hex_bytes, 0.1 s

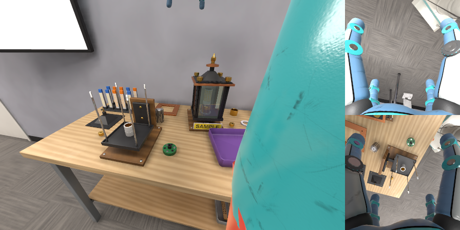R 49 -129 420, 0 100 0, -58 0 -81, 126, tips 0 -73 123, 72 0 123, 0 72 123, -72 0 123. L -351 -28 -245, -1 100 0, 58 1 81, 126, tips 0 73 123, 73 0 123, 0 -73 123, -73 0 123. Base. Head -54 29. Camera 1123, 0 48 88, 100 0 0

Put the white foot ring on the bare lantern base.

7FF7EF80180080080000080080080080080080080080080080080080080080080080080080000080080080080080080080080080080080080080C800802800800
